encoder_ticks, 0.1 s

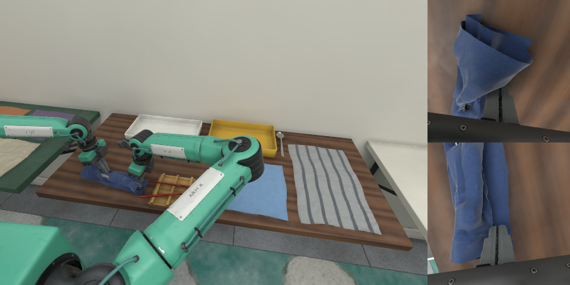R joints 104 39 -111 111 -80 62 -13, 543 -108 16, 3 24 -97, 99 -16 0, 1. L joints 100 29 -106 99 -76 66 -29, 580 53 15, -3 -24 -97, 100 -8 -1, 2. Torso joints 479. Base. Camera -41 -431 698, 78 4 -62, 8 -100 4
3236,2487,787,3306,1136,2750,1901,1,3186,2381,841,3171,1185,2796,1714,2,479,0,0,2048

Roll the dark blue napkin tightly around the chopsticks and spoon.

3233,2482,798,3282,1173,2770,1876,21,3186,2381,841,3170,1185,2795,1714,3,479,0,0,2048
